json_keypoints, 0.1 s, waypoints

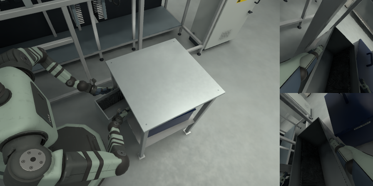R 447 99 206, 7 98 -20, 77 -18 -61, 27, tips 47 87 63, 22 122 79, 1 131 83, -16 123 80. L 429 183 214, 46 -86 -20, -64 -48 60, 26, tips 46 -87 62, 24 -120 81, 3 -131 84, -15 -123 80. Camera 296 -414 1172, 27 47 -84, 89 -46 3
{"right": {"points": [438.9, -18.0, 230.0, 429.3, 103.5, 220.3, 465.4, 95.1, 191.9], "thumb": [46.8, 87.3, 62.5], "index": [21.8, 122.0, 79.3], "middle": [1.5, 131.2, 82.8], "ring": [-16.5, 122.9, 79.9]}, "left": {"points": [373.5, 286.9, 238.1, 414.6, 172.3, 228.2, 443.7, 194.2, 200.7], "thumb": [46.5, -87.1, 62.4], "index": [24.0, -120.2, 80.9], "middle": [3.5, -130.5, 83.7], "ring": [-14.9, -122.6, 80.0]}}

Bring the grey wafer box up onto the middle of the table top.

{"right": {"points": [437.0, 3.0, 233.0, 424.8, 123.4, 228.2, 450.2, 120.8, 208.3], "thumb": [46.4, 86.8, 62.4], "index": [25.9, 105.8, 94.3], "middle": [6.8, 107.9, 102.8], "ring": [-12.1, 109.6, 92.8]}, "left": {"points": [380.2, 268.2, 239.5, 419.4, 153.8, 234.1, 440.9, 166.5, 214.5], "thumb": [47.1, -87.5, 62.7], "index": [24.2, -108.4, 92.0], "middle": [7.1, -109.5, 101.4], "ring": [-10.5, -107.4, 94.0]}}
